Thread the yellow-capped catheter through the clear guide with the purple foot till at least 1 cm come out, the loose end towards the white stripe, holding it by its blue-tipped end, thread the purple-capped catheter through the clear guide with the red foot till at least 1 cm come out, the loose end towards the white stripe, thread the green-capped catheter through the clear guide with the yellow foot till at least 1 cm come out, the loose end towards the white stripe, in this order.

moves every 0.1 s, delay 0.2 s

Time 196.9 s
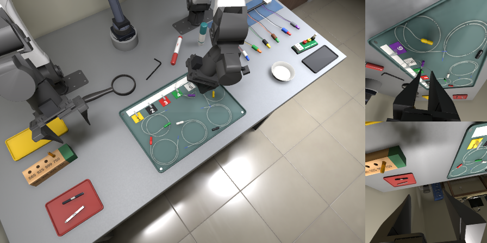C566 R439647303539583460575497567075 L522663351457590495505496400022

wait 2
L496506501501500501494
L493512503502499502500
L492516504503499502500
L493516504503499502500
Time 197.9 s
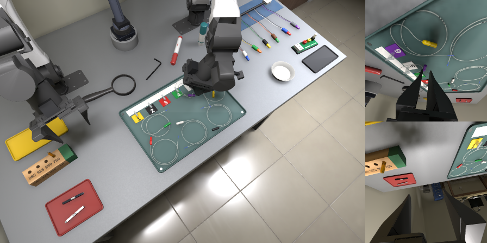C566 R439647303539583460575497567075 L519669353455589497506500400016

L495511500
L496511501
L498508501
L499505501
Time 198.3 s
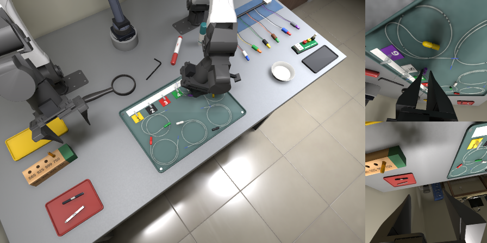C566 R439647303539583460575497567075 L518673353454589498505500400016

L499504501
hold
L498504500
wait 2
L499504500501500500490
L499503500500500500500
hold
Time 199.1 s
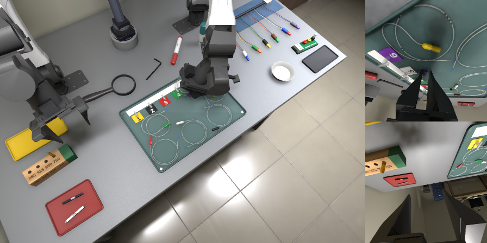C566 R439647303539583460575497567075 L518674353454589498506501400014

L499503500
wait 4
L500497499
L500491499
L500485498
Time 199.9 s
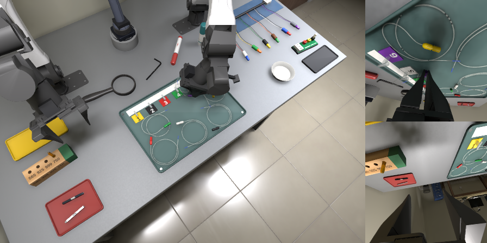C566 R439647303539583460574497567075 L518673353454589498506500400007

L501480497499500500500
L501474498
L501471499
L501471500
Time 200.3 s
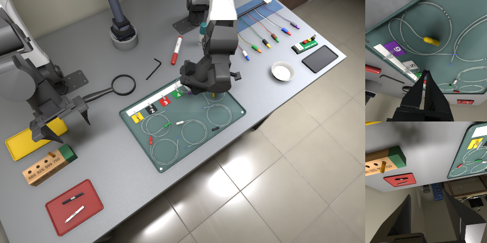C566 R439647303539583460575497567075 L518667353454589498506501400007

L502473500
L502477500
L502481500
L501486500
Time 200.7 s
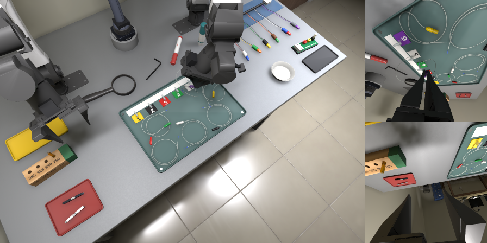C566 R439647303539583460575497567075 L519657353454589498506501400007

L501489499
hold
hold
hold
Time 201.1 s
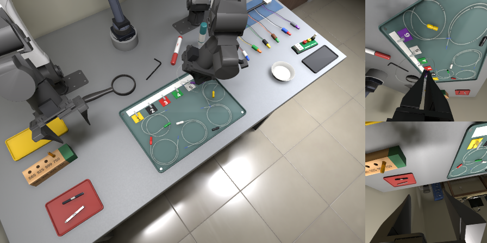C566 R439647303539583460575497567075 L519654353454589498506501400007

hold
hold
hold
hold
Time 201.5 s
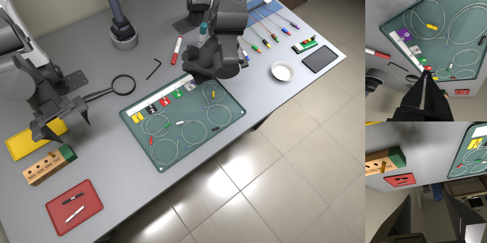C566 R439647303539583460575497567075 L519653353454589498506501400007

hold
hold
hold
hold
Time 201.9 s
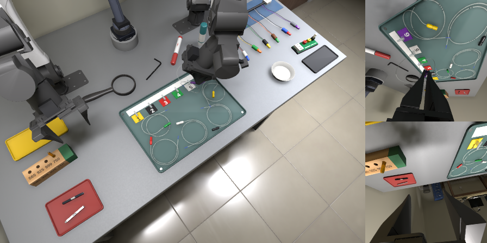C566 R439647303539583460575497567075 L519653353454589498506501400007

L497500501499505500500
L494502502500510501500
L492504503500514501500
L490508503500516501500
L491512503500516501500
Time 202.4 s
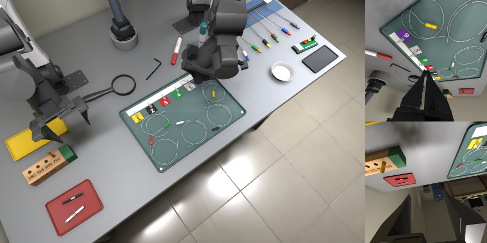C566 R439647303539583460574497567075 L517654353454589503495500400007

L493516503500513500500
L495520503500509500500
L496522502501506500500
L498524501
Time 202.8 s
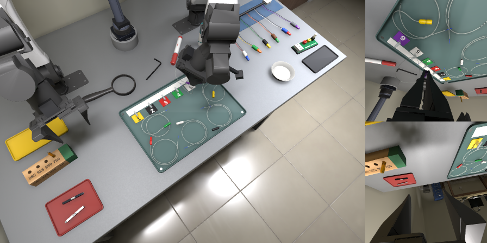C566 R439647303539583460575497567075 L514659355455588510477499403007

L499524500
L500523500500501500500
L501521500
L500517501
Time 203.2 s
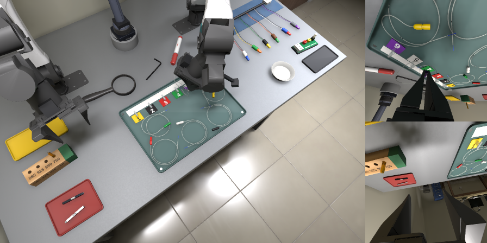C566 R439647303539583460575497567075 L514668354455588512475500403007

L499514501
L500511500
L501508501
L500506501
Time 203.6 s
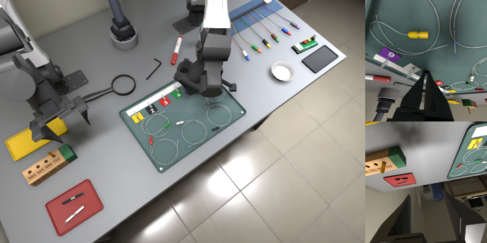C566 R439647303539583460575497567075 L514673354455588512474499403007

L499505501501500500510
hold
hold
L500505502
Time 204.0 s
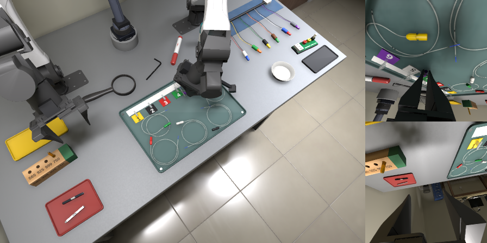C566 R439647303539583460575497567075 L514674354454588511475499403017

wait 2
L501493501500498499500
L503482500499495498500
L506474498498487496500
L508474497499480494500
L512481499501473493500
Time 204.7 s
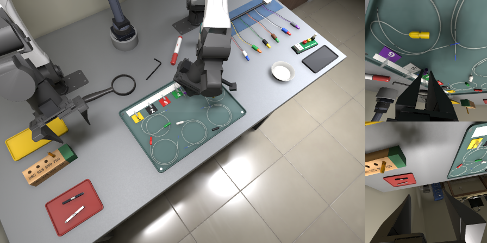C566 R439647303539583460575497567075 L514670354455589509479499402017

L514491501503468493503
L515498502503465494500
L515500501503464495500
L516499500502465496500
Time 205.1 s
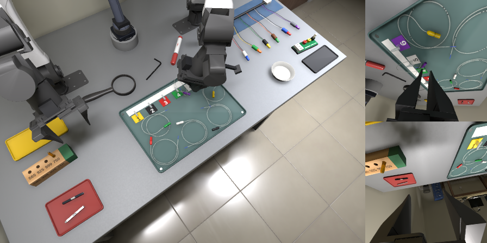C566 R439647303539583460575497567075 L519664354463593495518501402020

L516499500501464497503
L516500500500464498500
L515500500499464498500
L515500499498464499500
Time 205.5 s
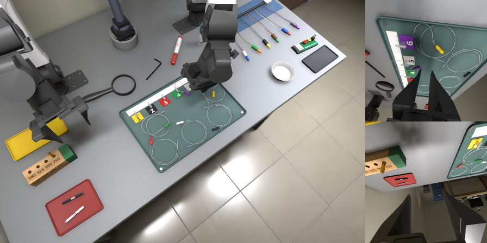C566 R439647303539583460575497567075 L525664354474595481563502422023

L515499500497465500500
L514500500497468501500
L512501500497472502500
L510504500497477502500
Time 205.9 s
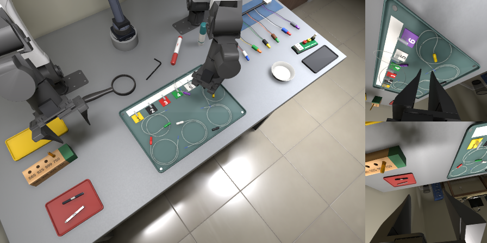C566 R439647303539583460575497567075 L531665353487594469592500461023

L508505501498483501500
L505506501499488501500
L503505500499492501500
L502503501500495500500
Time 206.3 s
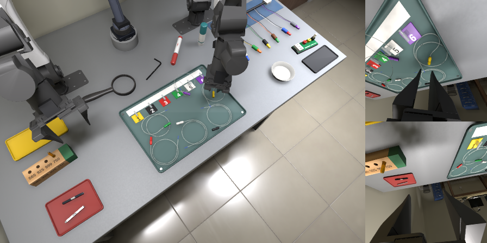C566 R439647303539583460575497567075 L535667353494593464599502488023

L502502501
hold
hold
hold
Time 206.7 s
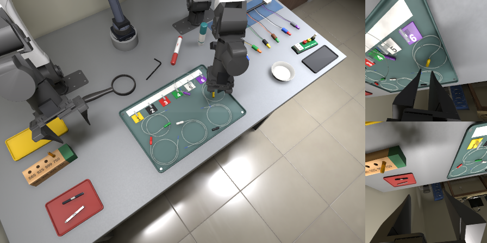C566 R439647303539583460575497567075 L535668353496593464600502494023

L501504501500498500500
L502507501500497500500
L503509501500497500500
L503509500499498500500
L502511500
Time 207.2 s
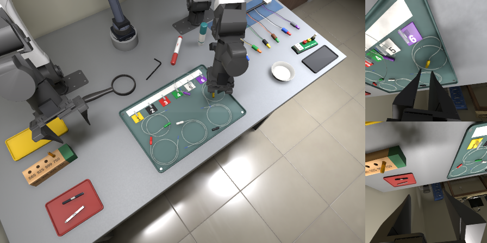C566 R439647303539583460575497567075 L536670353497593463600502497023

L501512501
L501511501
L502508501
L501505500
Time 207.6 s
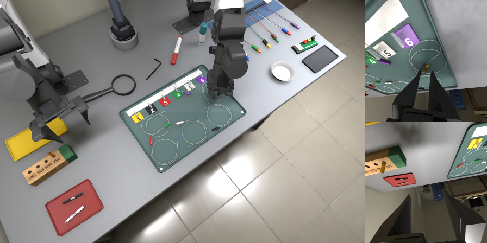C566 R439647303539583460575497567075 L536673353497593462600502497023

hold
L501503501
L501503501501499500484
hold
hold
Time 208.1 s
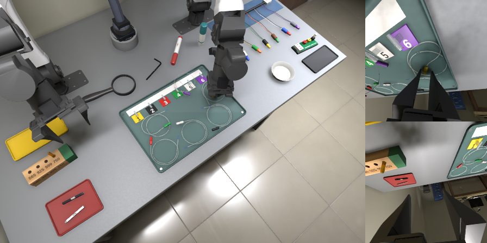C566 R439647303539583460575497567075 L536674353497593462600502497023

L500502501500500500497
L500502501
hold
hold
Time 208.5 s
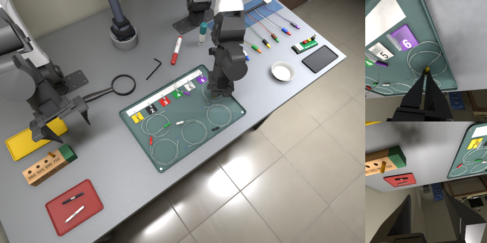C566 R439647303539583460575497567075 L536674353497592462600502498007

L500492500500500500500
L500482499498502499500
L499471498497506498500
L499467498498512497500
L497475498501520496500
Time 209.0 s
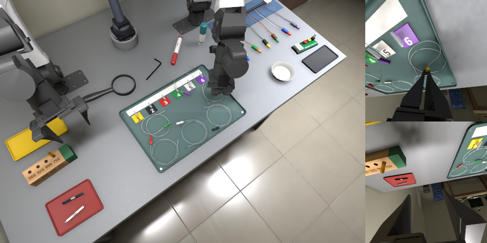C566 R439647303539583460575497567075 L536669353497592461600501494007

L496488499504528496500
L495496500506531496500
L496500500506532497500
L496501500505532498500
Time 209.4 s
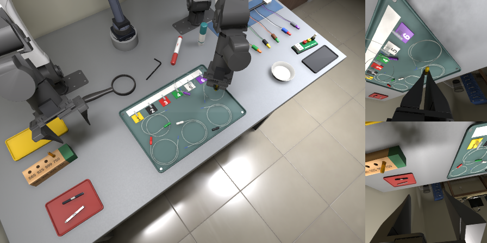C566 R439647303539583460575497567075 L535662353489594469590496456007

L496501500505533499500
L495500500504533500500
L496500500503533501500
L497500500502532502500
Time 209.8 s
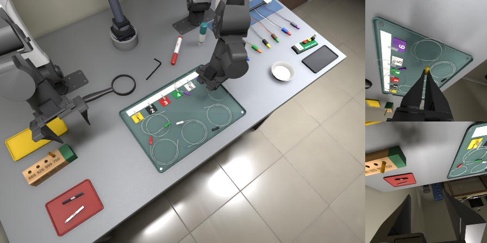C566 R439647303539583460575497567075 L533663353480596480566498425007

L496500499501532503500
L496500499501532504500
L496499500500532505500
L497498500499529506500
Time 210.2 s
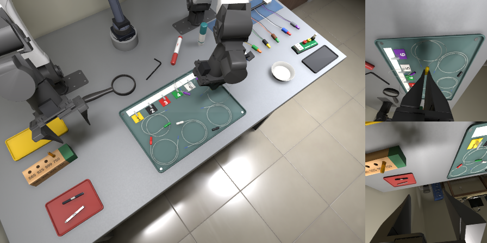C566 R439647303539583460575497567075 L532662353471596493527502404007

L497497500499525506500
L498498499499520505500
L498498499498515504500
L498499499498510503500
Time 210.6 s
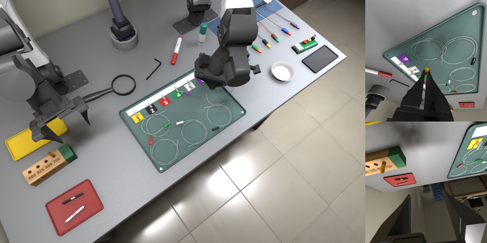C566 R439647303539583460575497567075 L531661354464593504492502400007

L499499499499507502500
hold
L500500499500502501500
hold
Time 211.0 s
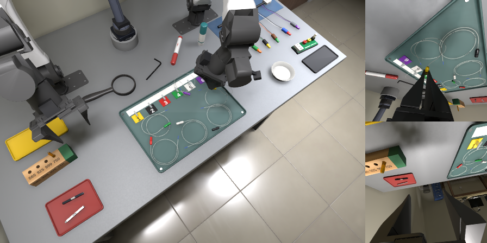C566 R439647303539583460575497567075 L531661353462592507481500402007

hold
hold
L500499496501501500500
L500497493501502500500
L501498489
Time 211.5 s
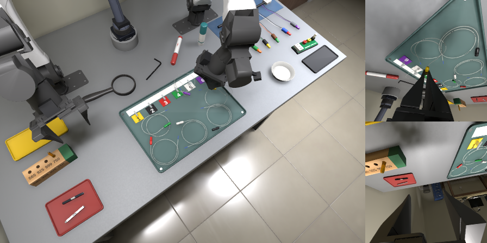C566 R439647303539583460575497567075 L530661353462592508480500402007

L500500487
L499506487
L500512489
L500518493
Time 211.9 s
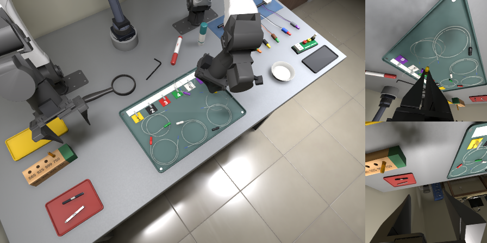C566 R439647303539583460575497567075 L530661348462592508479500402007

L500522496501500500500
L499523499
L499522500
L499518501
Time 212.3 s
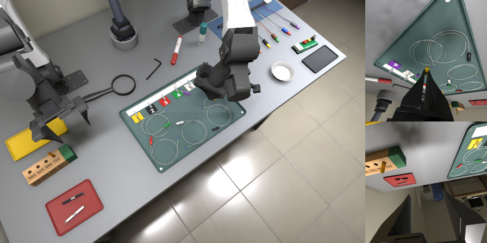C566 R439647303539583460575497567075 L530668346462592509479501402007

L499514501
L499510501
L499508501
L499506501
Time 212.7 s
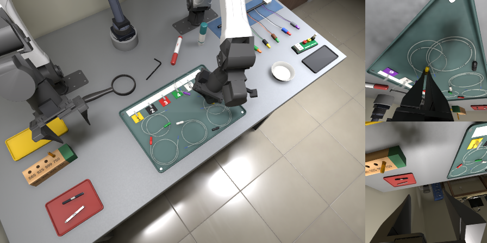C566 R439647303539583460575497567075 L530673346462592509479500402007

L499505501501500500511
hold
hold
hold
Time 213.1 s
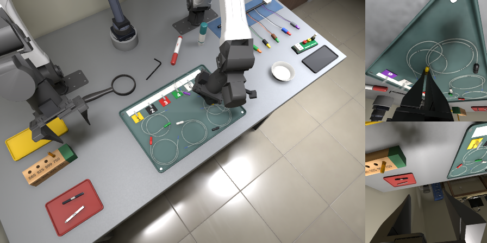C566 R439647303539583460575497567075 L530674347462592510479501402018

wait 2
L499492500499498499500
L500481501499495498500
L500473501500487496500
L501472500502479495500
L501480499505472494500
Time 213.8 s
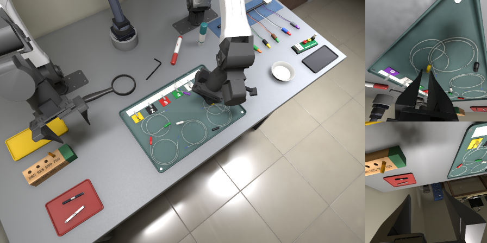C566 R439647303539583460575497567075 L530670348463593508484502401018

L501489500508466493500
L501495501509463493500
L501499502508463494500
L501501502508463494500
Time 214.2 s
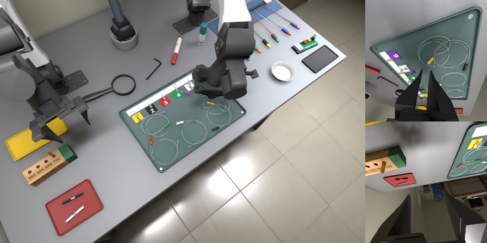C566 R439647303539583460575497567075 L531663348470595502524509404018

L501501502507462494500
L501501502507462495500
L502502502506462496497
L501503502506462496500
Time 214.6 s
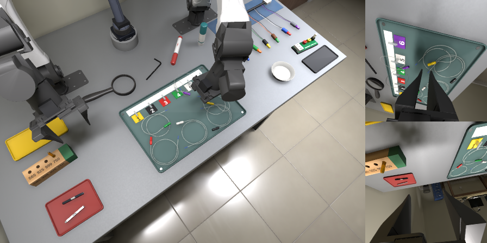C566 R439647303539583460575497567075 L531663349478598497570514430018

L502502503506461495500
L502502503505461495500
L502501502504461496500
L502501502503462496500
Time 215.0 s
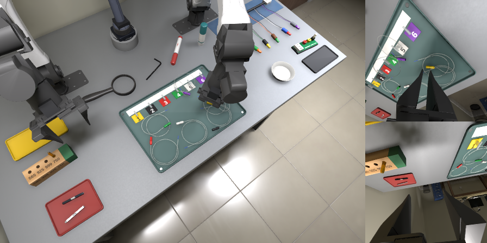C566 R439647303539583460575497567075 L532663350486599496596512476015

L502500503503462496500
L501500503502462496500
L501500503502461496497
L501499503501461496500
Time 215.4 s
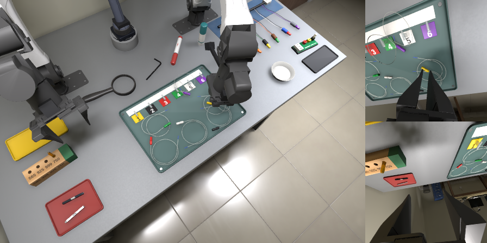C566 R439647303539583460575497567075 L532664351494600496596507529015

L502499502501461495500
L502499503501461495500
L501499503500461495500
L501499503499462495500
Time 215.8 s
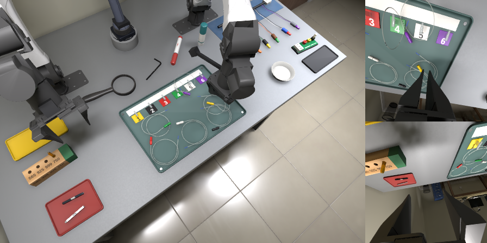C566 R439647303539583460575497567075 L533664352503600497567500574012

L501499503499462495500
L501500502499466495500
L502502502498469496500
L501504502498476496500
